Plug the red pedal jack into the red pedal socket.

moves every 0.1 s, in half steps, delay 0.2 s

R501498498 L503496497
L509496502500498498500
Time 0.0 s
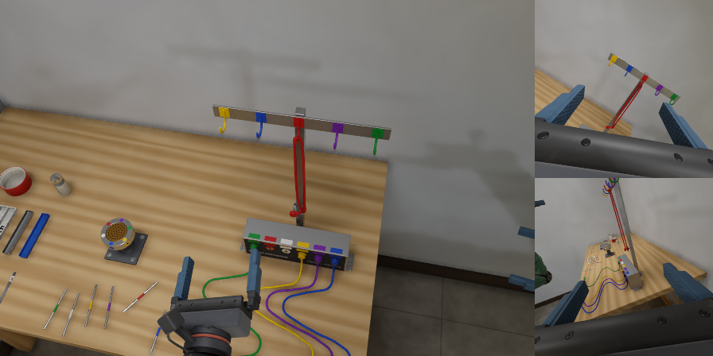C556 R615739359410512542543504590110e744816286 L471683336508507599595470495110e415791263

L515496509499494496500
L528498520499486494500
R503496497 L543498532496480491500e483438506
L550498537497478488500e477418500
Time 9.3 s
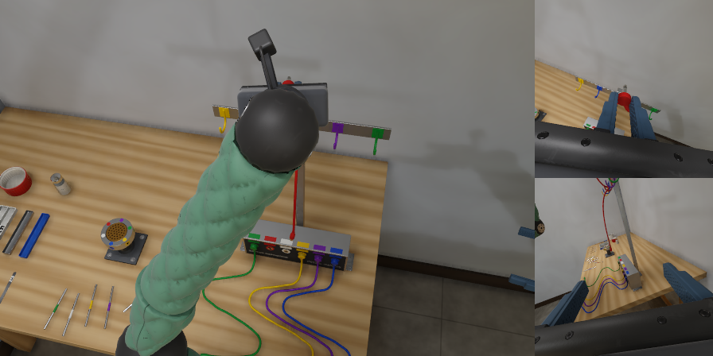C556 R615739360410513542543504590110e744816287 L502623378504556583600502494019e441701302

L508452490502502510500e508448475
L503476495501502504500e503476487
hold
L502498500
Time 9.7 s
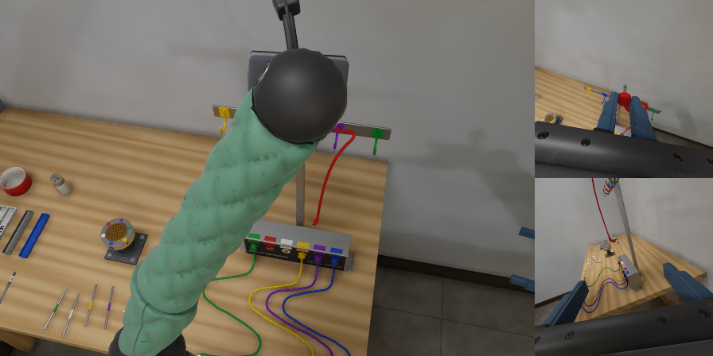C556 R616739359410512542543504590110e744816286 L503615376501556583599508494019e443688295

hold
hold
hold
L502496493
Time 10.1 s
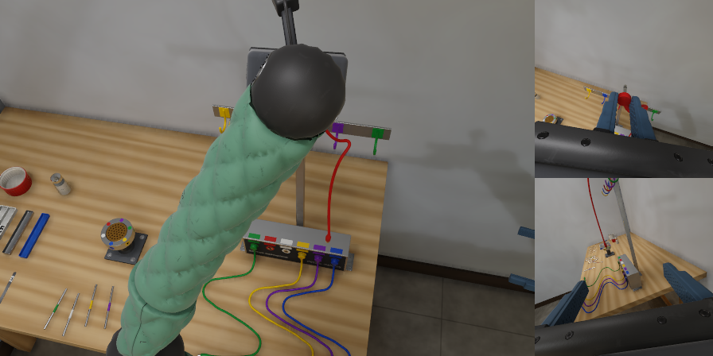C556 R615739360410513542543504590110e744816287 L503615376501556583599508494019e443688295

L502496493
hold
hold
hold
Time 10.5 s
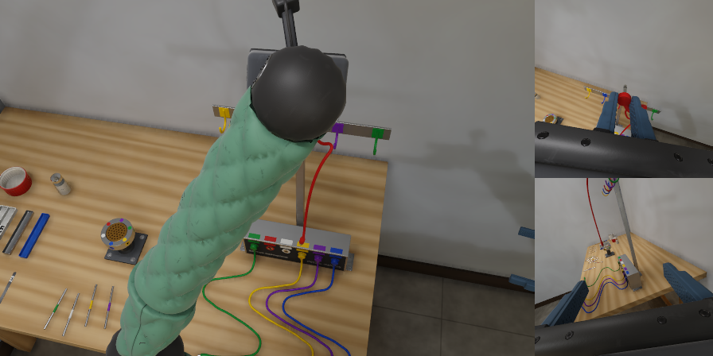C556 R615739359410513542543504590110e744816287 L503615376501556583599508494019e443688295

hold
hold
hold
hold
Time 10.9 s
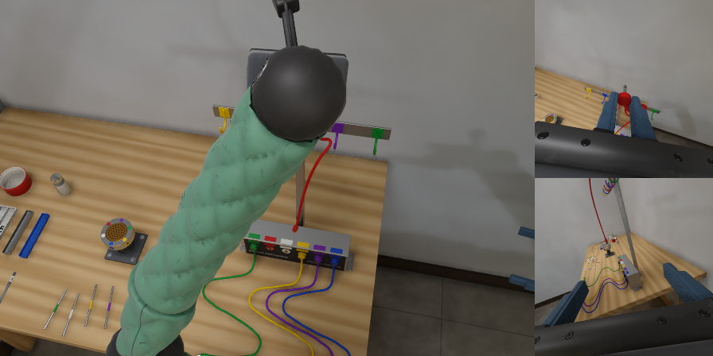C556 R615739359410513542543504590110e744816287 L503615376501556583599508494019e443688295

hold
hold
hold
hold
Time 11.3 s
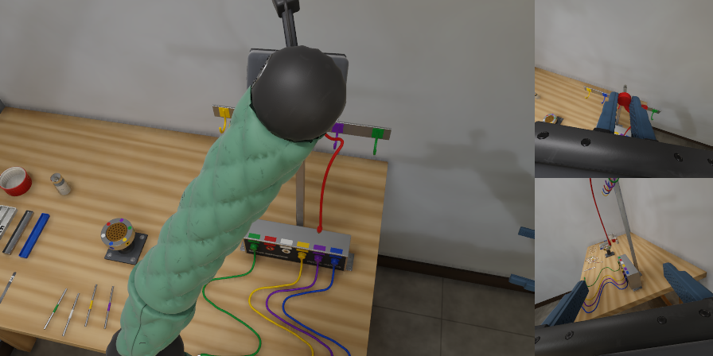C556 R615739359410513542543504590110e744816287 L503615376501556583599508493019e443688295

hold
hold
hold
hold
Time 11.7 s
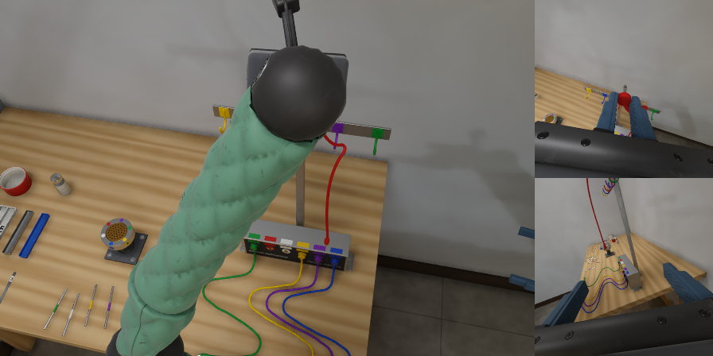C556 R615739359410513542543504590110e744816287 L503615376501556583599508493019e443688295

hold
hold
hold
hold
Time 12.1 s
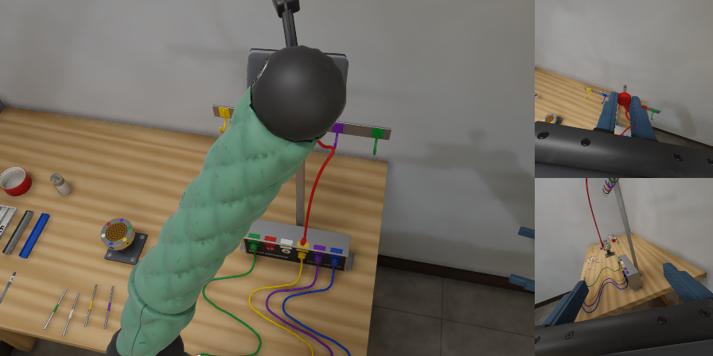C556 R615739359410513542543504590110e744816287 L503615376501556583599508493019e443688295

hold
hold
hold
hold
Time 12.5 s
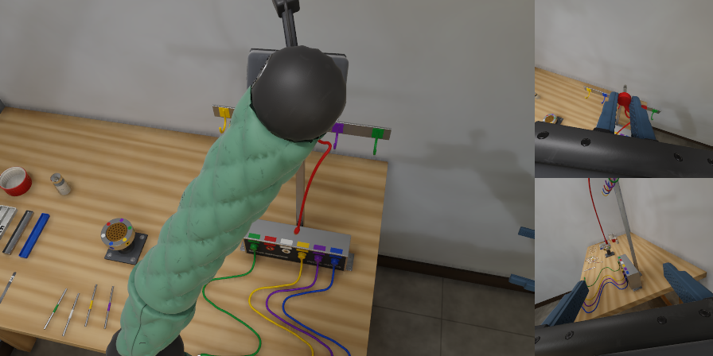C556 R615739359410513542543504590110e744816287 L503615376501556583599508494019e443688295

hold
hold
hold
hold
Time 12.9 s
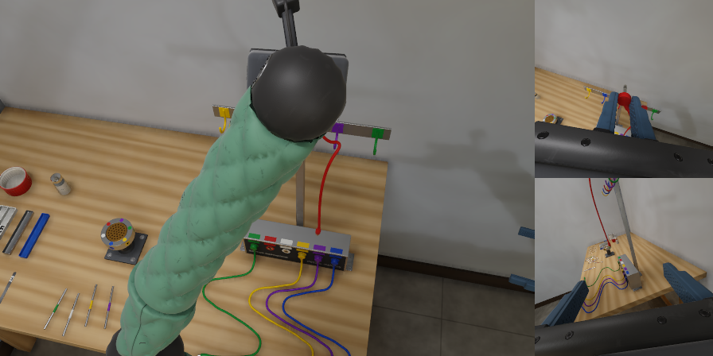C556 R615739359410513542543504590110e744816287 L503615376501556583599508493019e443688295

hold
hold
hold
hold
